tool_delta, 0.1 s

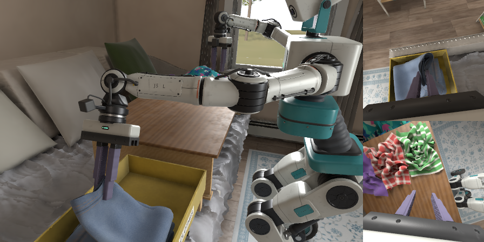R 204 271 1397, 0 100 0, 67 0 -75, 52. L -176 387 480, -10 90 -43, -95 4 31, 15. Base. Camera 1184, 1 39 92, 100 -2 0

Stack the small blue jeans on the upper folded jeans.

R500500500500500500500 L493514514496500498493 B500500500
